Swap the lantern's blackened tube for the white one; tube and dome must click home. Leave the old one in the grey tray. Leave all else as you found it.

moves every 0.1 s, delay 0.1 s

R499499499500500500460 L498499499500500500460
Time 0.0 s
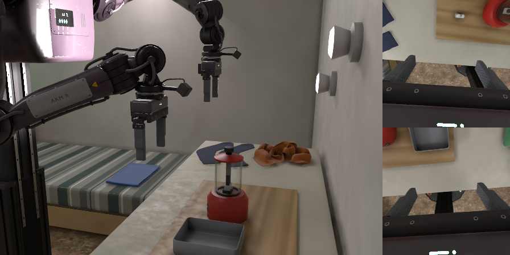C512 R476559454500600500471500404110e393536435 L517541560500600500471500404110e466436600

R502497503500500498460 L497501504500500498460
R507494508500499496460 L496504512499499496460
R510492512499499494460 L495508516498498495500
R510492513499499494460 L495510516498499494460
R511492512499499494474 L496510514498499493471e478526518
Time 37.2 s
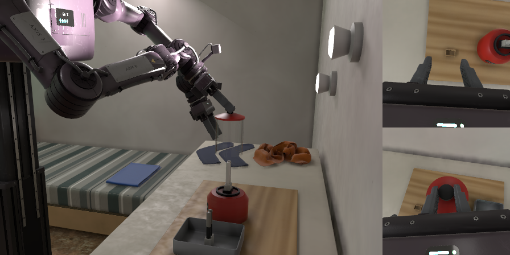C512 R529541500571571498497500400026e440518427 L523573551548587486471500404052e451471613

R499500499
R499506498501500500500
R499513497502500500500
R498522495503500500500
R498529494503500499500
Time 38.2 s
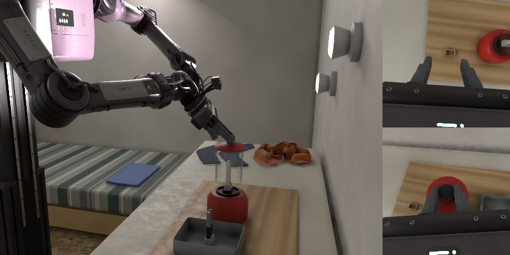C512 R529563497571571503497508400026e433522424 L523573551548587486471500404052e451471613

R498512498
R498507499
R498504500
R499501502
R499500504
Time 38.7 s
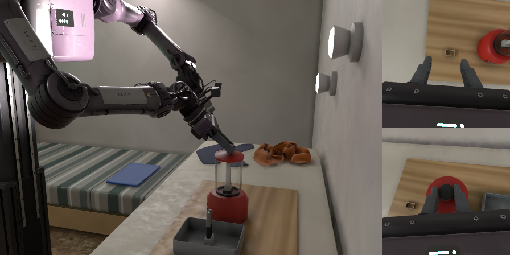C512 R529569496571571504497508400026e433523423 L523573551548587486471500404052e451471613

R499500504
R498500502499500500500
R498500503498500500500
R499500504497500500500
R499500505496500500500
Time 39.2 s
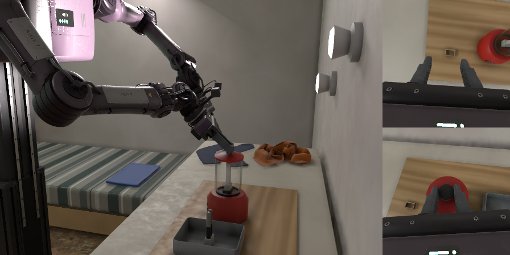C512 R529570498571571502497505400026e434522426 L523573551548587486471500404052e451471613

R499500504496500500500
R498501502
R498500499
R498499498
hold
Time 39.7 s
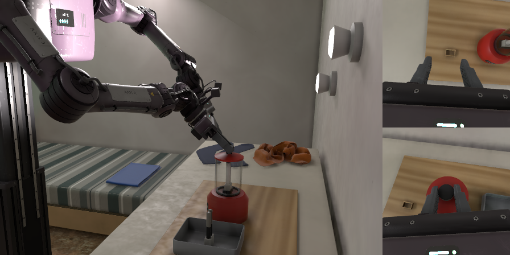C512 R529570500571571498497500400026e437521428 L523573551548587486471500404052e451471613

hold
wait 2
R499501499
R498504499
R498505499
R498507499
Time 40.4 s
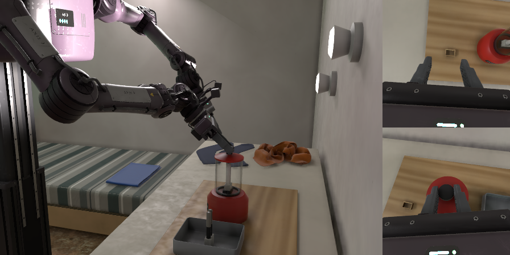C512 R529571500571571498497501400026e437521428 L523573551548587486471500404052e451471613

R499510499
R499512499
R498515498
R500500500500500500500
R500500499499499502500
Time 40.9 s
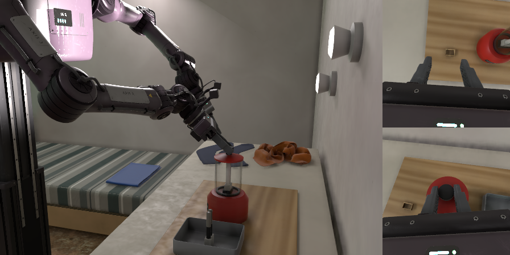C512 R529571500572569498496501400026e437520429 L522573550548587486471501404052e451471613

hold
hold
hold
hold
R499499500
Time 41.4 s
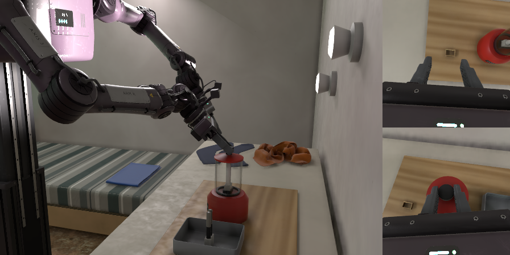C512 R529571500571571498497501400026e436521428 L523573551548587486471501404052e451471613

R499498499
R499497499
hold
hold
R498499499500500500500 L498499499
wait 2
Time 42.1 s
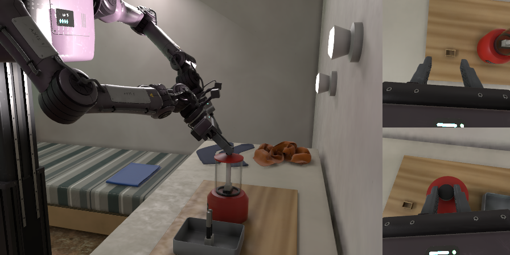C512 R529571500571571498497501400026e436521428 L523573551548587486471500404052e451471613

hold
R498499499500500500536
hold
hold
hold
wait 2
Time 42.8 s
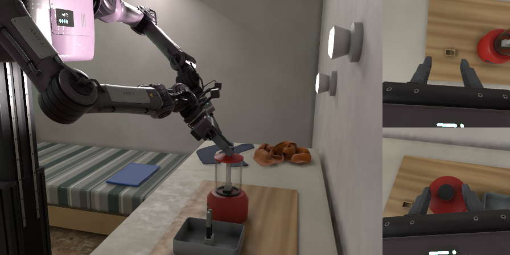C512 R529571500570571498497501400062e436521428 L523573551548587486471500404052e451471613

R497497499
R492491500499500500500
R485483500
R479474500
R475468499
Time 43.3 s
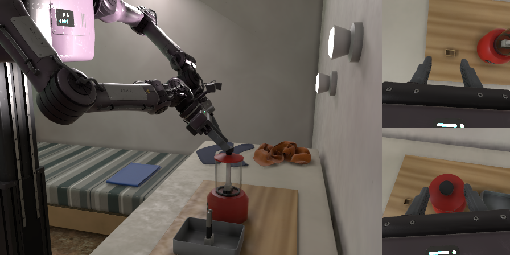C512 R526567500570571498497500400062e436521426 L523573551548587486471500404052e451471613

R475465499
R478468500
R483476500
R490485500
R495493499
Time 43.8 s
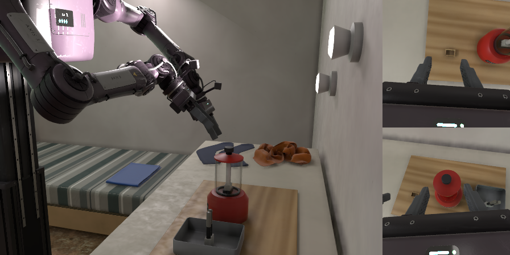C512 R513550500570571498497500400062e437519420 L523573551548587486471500404052e451471613

hold
hold
hold
hold
hold
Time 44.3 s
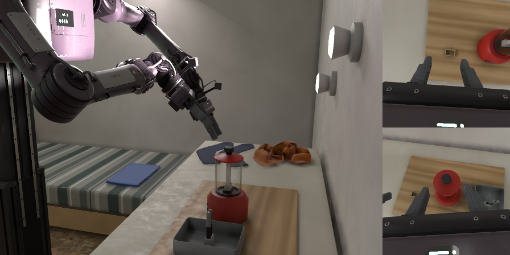C512 R513549500570571498497500400062e437519419 L523573551548587486471500404052e451471613

hold
hold
hold
